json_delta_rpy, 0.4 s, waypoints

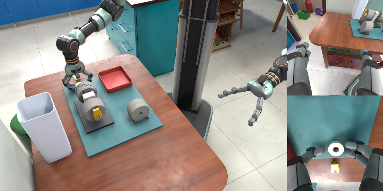R 458 -438 11, 0 0 -100, 76 -65 0, 44, tips 0 -31 129, 12 30 130, -12 30 130. L 447 274 119, 70 -56 -44, -61 -79 5, 126, tips 0 75 145, 12 -74 147, -12 -74 147. Base. Camera 1097 188 731, -66 -29 -69, -38 92 -3

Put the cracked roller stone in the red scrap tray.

{"right": {"position": {"x": 2.2, "y": 2.1, "z": 29.0}, "rotation": {"roll": 1.6, "pitch": -1.7, "yaw": 0.0}, "grip": 0.41, "thumb": {"thumb_x": 0.0, "thumb_y": -4.1, "thumb_z": 5.0}, "index": {"index_x": 0.0, "index_y": 8.0, "index_z": 8.5}, "middle": {"middle_x": 0.0, "middle_y": 7.9, "middle_z": 8.5}}, "left": {"position": {"x": -0.1, "y": -0.1, "z": 0.1}}, "base": {"forward": 0.0, "left": 0.1, "turn_left": 0.0}}
